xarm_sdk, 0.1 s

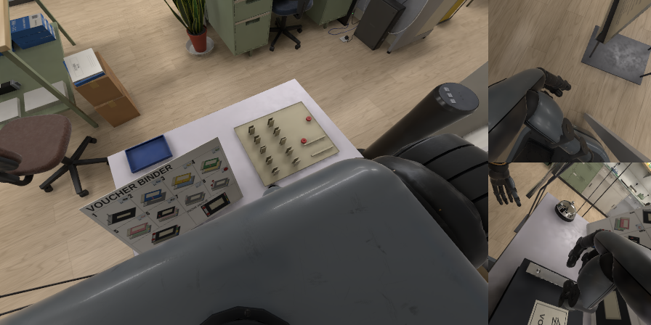R 149 -3 798, 2 2 -100, 13 99 2, 11, tips 17 27 107, 26 65 109, 6 44 74, -13 40 67. L -86 326 582, 69 -11 -72, 56 -54 62, 96, tips 17 13 122, 29 -106 123, 6 -107 125, -18 -107 121. Base. Head -25 66. Camera 104 -25 1502, 37 -17 -91, -42 -91 0
right.set_servo_cartesian([149.1, -3.0, 797.8, 178.6, 0.9, 172.6])
right.set_gripper_position(95)
right.move_thumb(16.9, 27.1, 107.4)
right.move_index(25.6, 64.9, 108.7)
right.move_middle(5.6, 43.7, 74.5)
right.move_ring(-13.1, 40.1, 66.6)
left.set_servo_cartesian([-86.2, 325.7, 582.0, 139.0, -18.2, 61.2])
left.set_gripper_position(850)
left.move_thumb(16.9, 12.7, 121.9)
left.move_index(29.1, -106.0, 123.5)
left.move_middle(5.6, -106.9, 124.6)
left.move_ring(-18.0, -107.0, 121.0)
base.move(0.0, 0.0, 0.0)
head.move(-25.0, 66.0)

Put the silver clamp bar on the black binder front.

right.set_servo_cartesian([147.8, -3.5, 789.7, 178.6, 1.1, 172.7])
right.set_gripper_position(63)
right.move_thumb(16.9, 29.0, 107.3)
right.move_index(24.6, 59.9, 108.8)
right.move_middle(5.6, 43.7, 74.6)
right.move_ring(-13.1, 40.0, 66.6)
left.set_servo_cartesian([-86.4, 325.6, 582.0, 139.0, -18.2, 61.2])
left.move_thumb(16.8, 12.6, 122.0)
left.move_index(29.1, -105.9, 123.5)
